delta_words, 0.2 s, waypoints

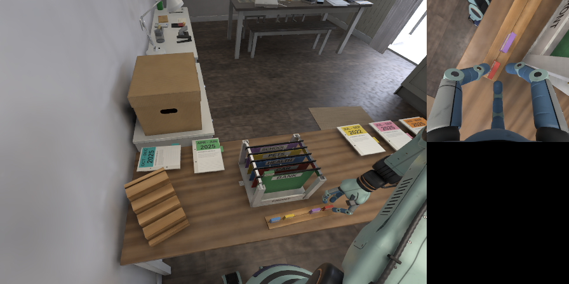R 485 736 285, -33 94 -7, -22 0 98, 33, tips 0 -24 146, 21 12 147, -21 12 147. Base. Camera 1538, 0 77 64, 100 0 0

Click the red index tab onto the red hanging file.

R down 20 near 2 tipaway 0 close 1t500500500i500500500m500500500 B500500500
